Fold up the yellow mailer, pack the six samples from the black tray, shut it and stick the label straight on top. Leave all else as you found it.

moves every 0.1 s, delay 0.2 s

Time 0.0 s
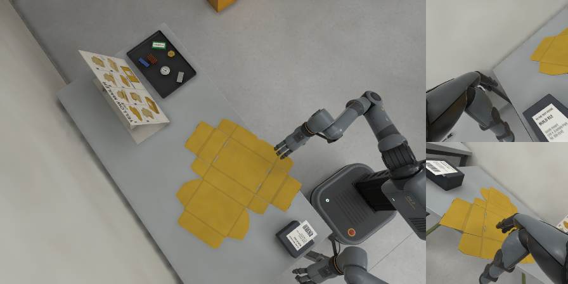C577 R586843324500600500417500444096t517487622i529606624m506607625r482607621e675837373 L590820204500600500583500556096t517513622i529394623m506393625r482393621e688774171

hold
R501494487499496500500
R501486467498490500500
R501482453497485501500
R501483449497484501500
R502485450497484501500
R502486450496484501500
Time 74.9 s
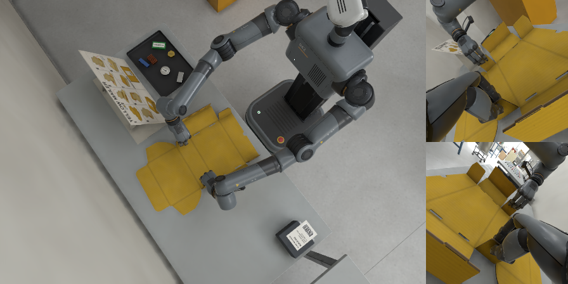C577 R466859338493600495555500416000t517538623i524550625m506551624r487551621e510808426 L497859289492600496555501417000t516464623i524451624m506450624r487448621e587804314

R498499497499497501500 L509499503499494501500
R502499501496497505500 L509499504496496505500
R507500505493499510500 L510499506493498510500
R510500509491500513500t507535482i498477488r501493496e499523545 L511498507491499513500
R511499509490500514500 L511498508490500514500
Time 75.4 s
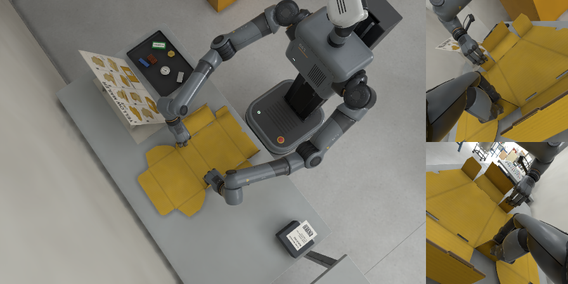C577 R466858337486598489557499418000t517537623i524550625m506552624r487552621e510811431 L501860291486598489562501421000t516464623i524451624m506450624r487448621e601819310

R511501508490500513500 L510499507490500513500
R511502506491500513500 L509500506490500513500
R510503506491500513500 L509501506490500513500
R510504507490500513500 L510501507489500513500
R510504508490500513500 L510501507489500514500
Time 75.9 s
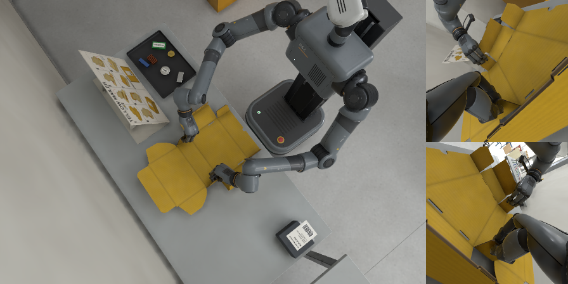C577 R470858341462588473557499418000t517537623i524550625m506552624r487552621e513821451 L506859295462588473561502421000t516464623i524451624m506449624r487448621e619833313

R510506508490500513500 L509502506490500514500
R509507506490500513500 L509504506490499513500
R508507506491500512500 L508504506491499512500
R505506504494500508500 L505503504494500508500t507466483m500512493
hold
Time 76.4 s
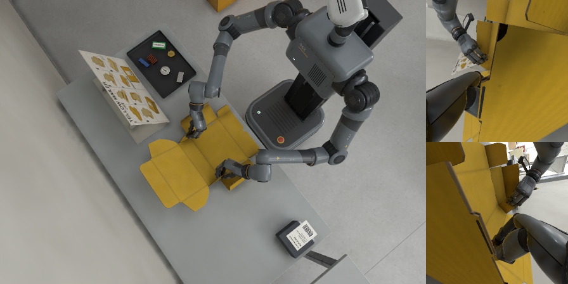C577 R475858344443571458557497418000t517537623i524550625m506552624r487552621e521829465 L510860298443571458561503421000t516464623i524451624m506449624r487448621e634842319

L500500499
R499504500
hold
hold
R503504501504501496500t507533484i498479489m500494497r500494497 L502503501502500497500t506468484i499517491m500511493
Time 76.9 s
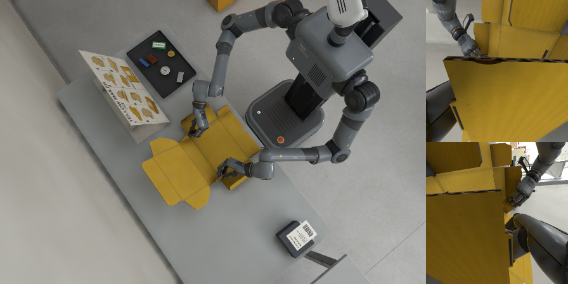C577 R475858344441568456558497418000t517537623i524550625m506552624r487552620e522829466 L510860298441568457561503420000t517464623i524451624m506450624r487449621e636842320

R507504503507502492500t506526489i499483492m500496499r500495498 L506505502505501493500t505474489i499514494m500509495r500504498
R508505504508502489500t505522491i499485493m500497499r500496498 L508506503507501490500t505478491i499511495m500508495r500503499
R508508505508501488500t505520493i499487495m500498500r500497499 L508508505509500489500t505481493i499509496m500507496r500502499
R507510506508500488500t505518494i499488495m500499500 L507511505509499488500t505483495i499508497m500506497r500501500
R506512506509500488500t505516495i499489496r500498499 L507513505509499487500t504485495i499507497m500505497
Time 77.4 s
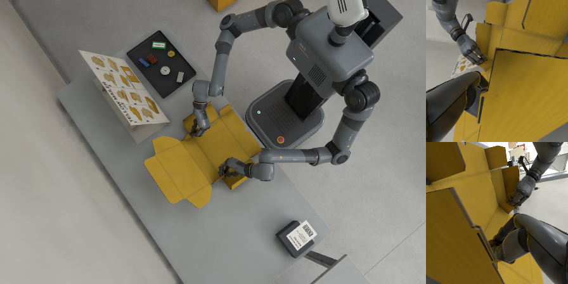C577 R479858346450579464556498417000t516536623i524550625m506552624r487552620e520827464 L514860300449578464560502420000t516465623i524451624m506450624r487449621e634840317

R506513505509501488500t505515495i499490496m500499499 L506515505509500488500t504486496i500506498m500504498
R505513504508501489500t504514495 L505514503509500489500i500505498
R502510502505500492500t504514496i499492497 L503511501506500492500t504486496i500503499m500503499
R500507501t504514496m500501500r500499499 Lt504487496
Rt503513496
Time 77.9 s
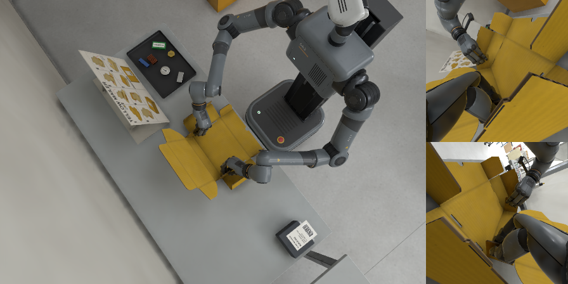C577 R483862349464590474556498417000t517535624i524549624m506552624r487552620e517825462 L517864303464590475560502420000t517466624i524452624m506450623r487449621e631838315

hold
Rt502510497i500494498m500499500r500499500
Rt501503499i500498499r500499500 Lt503488496
Rt500499500i500501500m500501500r500501500
Rt500499500m500502500
Rt501499500i500503501m500503500r500502500
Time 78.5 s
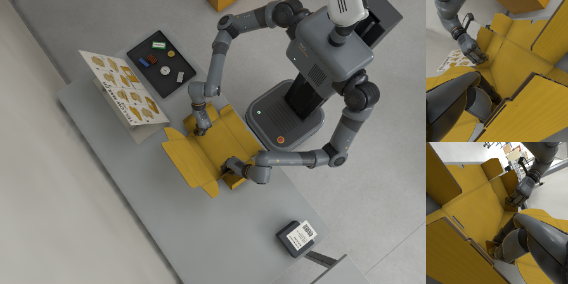C577 R483862349465590474556498417001t517533624i524549624m506552624r487552620e517825462 L517864303465590475560501420000t517466623i524451624m506450623r487449621e630838314

Rt501499500i500505501m500503500r500503500
R499502499t501496499i501510501m500506500r499506500
Rt500491499i501515499m500511500r499510501
Rt500487499i501515499m500515500r499515501
Rt499491500i502516500r499511501
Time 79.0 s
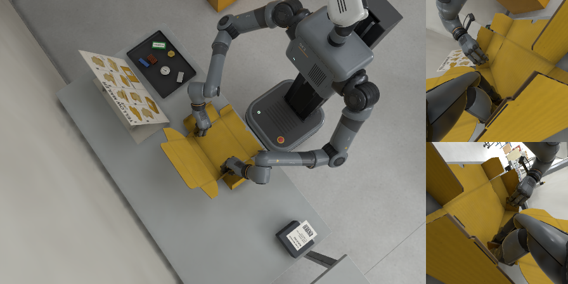C577 R483863349466590475556498417014t518528624i524557625m506560624r486559620e518825462 L517864303465590475560501420000t517466623i524451624m506450624r487449621e630838314

Rt499497500r499508500
Rt500501500
Ri500501500r500502500
Rt500501500
hold
hold
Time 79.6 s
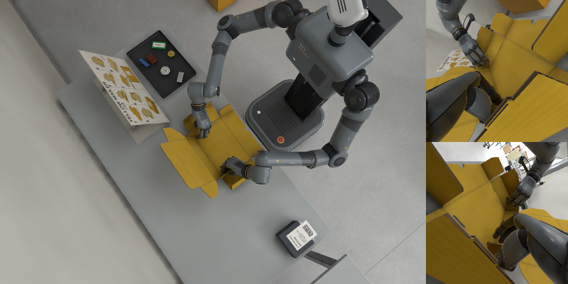C577 R483863349466590475556498417034t517521623i526572625m506572624r485572621e518825462 L517864303465590475560501420000t517466623i524451624m506450624r487449621e630837314

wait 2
R500498500
R503485502
R506470504
R509463506
R512464507
R517470512500500501500
R524478516499500502500
